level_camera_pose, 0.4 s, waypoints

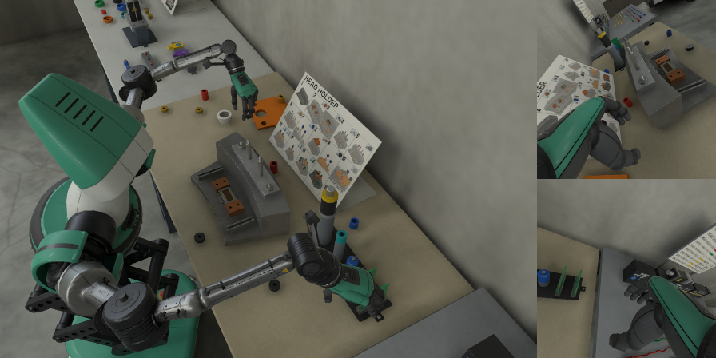R 166 868 448, 0 100 1, 100 0 0, 70, tips 15 4 125, 21 89 126, 4 89 125, -13 90 122, -28 92 108. L -105 1005 1241, -10 99 -7, -61 0 80, 50, tips 15 -14 124, 24 -79 126, 6 -79 125, -10 -40 66, -22 -39 60. Base. Camera 1168, 0 74 67, 100 1 0
R541717362500600501600500500070t500500500i500500500m500500500r500500500l500500500 L474751560490599493439500580050t500500500i500500500m500500500r500500500l500500500 B500500500

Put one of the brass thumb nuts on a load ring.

Rt500499500 L451765587496600496426500568050t500501500r500499500
